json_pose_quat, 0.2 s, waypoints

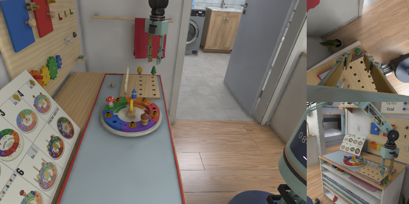R 574 -803 115, 0 2 -100, -82 58 1, 51. Base. Camera 669 435 557, -7 -85 -52, -100 5 6
{"arm": {"position": [0.574, -0.803, 0.115], "rotation": [0.006, -0.459, 0.888, 0.007], "gripper": 0.051}, "base": [0.000, 0.000, 0.000]}

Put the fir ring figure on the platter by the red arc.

{"arm": {"position": [0.574, -0.805, 0.106], "rotation": [0.001, -0.459, 0.888, 0.000]}}
